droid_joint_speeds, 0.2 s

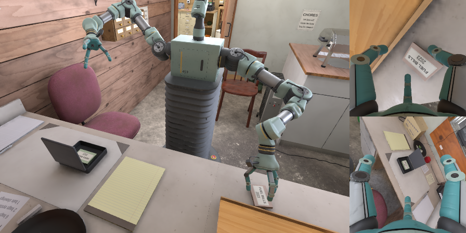R joints 37 135 -58 110 -9 60 150, 318 -493 389, 71 49 -51, 65 -74 18, 142, tips 0 -82 147, 71 41 147, -71 41 147. L joints 61 63 -74 97 -152 70 -83, 590 437 60, 55 14 -82, -19 -94 -29, 95, tips 0 56 146, 48 -28 147, -48 -28 147. Torso joints 322. Camera 1133 247 722, -78 -26 -57, -33 94 2

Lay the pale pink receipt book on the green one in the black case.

[0.00, 0.00, 0.00, 0.00, 0.00, 0.00, 0.00, 0.00, 0.000, 0.000, 0.000, 0.000, 0.000, 0.000, 0.000, 0.000, 0.000, -0.04, 0.00, -0.01, 0.03, -0.07, 0.01, 0.09, 0.33, 0.000, 0.000, 0.000, 0.000, 0.000, 0.000, 0.000, 0.000, 0.000, 0.000]
